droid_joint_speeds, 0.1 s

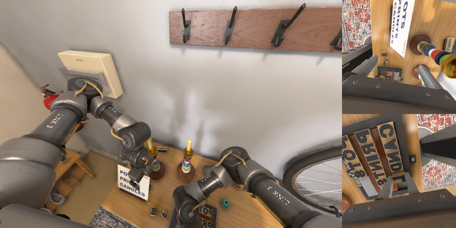R joints 60 -8 -128 109 -70 -38 -50, 224 -57 48, -1 0 -100, -99 16 1, 33. L joints 92 24 -120 136 -66 -20 93, 353 165 231, 0 0 -100, 97 -25 0, 110. Torso joints 938. Base. Camera 154 -16 827, 74 16 -66, 19 -98 -2

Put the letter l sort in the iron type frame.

[-0.07, -0.08, -0.07, -0.07, -0.07, -0.11, 0.10, 1.00, 0.00, 0.01, 0.00, 0.00, 0.00, 0.00, 0.00, 0.00, 0.000, 0.000, 0.000, 0.00]
